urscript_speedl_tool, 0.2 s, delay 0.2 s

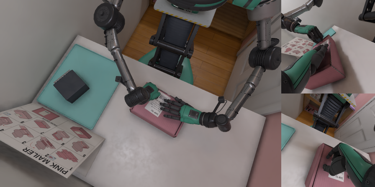R 16 806 226, -12 99 -12, 67 17 72, 11, tips 15 28 124, 15 64 125, 7 43 74, -10 40 66, -21 39 60. L 184 865 160, -27 96 10, 88 29 -38, 28, tips 56 -104 74, 32 -141 99, 7 -153 102, -13 -144 98, -40 -122 87. Base. Camera 1696, -1 96 29, 100 1 0

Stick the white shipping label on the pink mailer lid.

speedl(in_tool([0.000, 0.000, 0.000, 0.00, 0.00, 0.00]), a=5) # right
rq_move(209) # right
set_thumb([0.000, 0.000, 0.000]) # right
set_index([-0.005, 0.006, -0.001]) # right
set_middle([0.000, 0.000, 0.000]) # right
set_ring([0.000, 0.000, 0.000]) # right
set_little([0.000, 0.000, 0.000]) # right
speedl(in_tool([-0.006, -0.003, 0.000, 0.00, 0.00, 0.00]), a=5) # left
rq_move(220) # left
set_thumb([0.000, 0.000, 0.000]) # left
set_index([-0.021, -0.008, -0.006]) # left
set_middle([-0.005, -0.003, 0.000]) # left
set_ring([-0.004, -0.007, -0.007]) # left
set_little([0.000, 0.000, 0.000]) # left
set_base([0.000, 0.000, 0.00])
